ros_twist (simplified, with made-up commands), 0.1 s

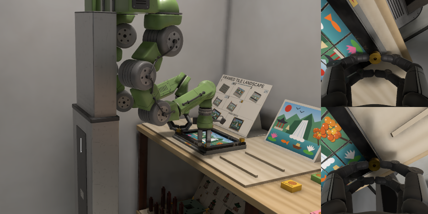R 342 -119 44, 1 0 -100, -53 -85 0, 20, tips 18 -18 130, 18 18 130, -18 8 126, -18 -8 126. L 367 138 44, -1 1 -100, -82 57 1, 20, tips 19 19 131, 18 -17 130, -18 -8 126, -18 8 126. Base. Camera -560 -1414 581, 45 86 -22, 89 -46 3

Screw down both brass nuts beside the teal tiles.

right_twist: {linear: {x: 0.030, y: 0.019, z: 0.003}, angular: {x: 0.05, y: -0.03, z: -2.10}}
right_gripper: {position: 0.005}
right_thumb: {thumb_x: 0.000, thumb_y: 0.000, thumb_z: 0.000}
right_index: {index_x: 0.000, index_y: 0.000, index_z: 0.000}
right_middle: {middle_x: 0.000, middle_y: 0.000, middle_z: 0.000}
right_ring: {ring_x: 0.000, ring_y: 0.001, ring_z: 0.016}
left_twist: {linear: {x: 0.013, y: -0.032, z: 0.002}, angular: {x: -0.05, y: 0.02, z: -2.11}}
left_gripper: {position: 0.005}
left_thumb: {thumb_x: 0.000, thumb_y: 0.000, thumb_z: 0.000}
left_index: {index_x: 0.000, index_y: 0.000, index_z: 0.000}
left_middle: {middle_x: 0.000, middle_y: 0.000, middle_z: 0.013}
left_ring: {ring_x: 0.000, ring_y: 0.000, ring_z: 0.013}
cmd_vel: {linear: {x: 0.000, y: 0.000}, angular: {z: 0.00}}
